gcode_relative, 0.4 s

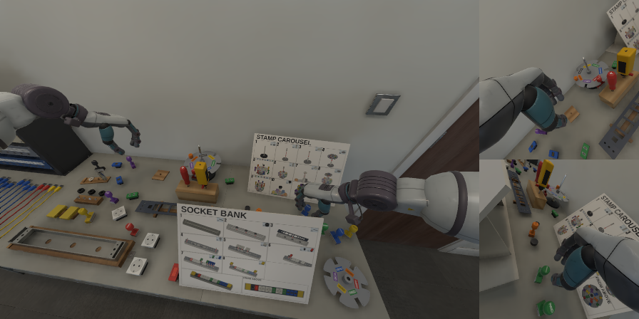R 525 -268 896, -1 0 -100, 77 64 0, 33, tips 21 31 153, 34 84 154, 9 85 155. L 702 447 1072, 0 0 -100, -89 45 0, 36, tips 21 -30 153, 34 -86 154, 9 -86 154. Base. Head 0 42. Camera 194 0 1460, 74 0 -67, 0 -100 0

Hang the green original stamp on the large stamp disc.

T1 G91 G1 X0.0 Y0.0 Z0.0 A0.0 B0.0 C0.0 S32.9
T2 G91 G1 X-4.6 Y20.7 Z13.5 A-0.3 B0.1 C7.0 S35.0
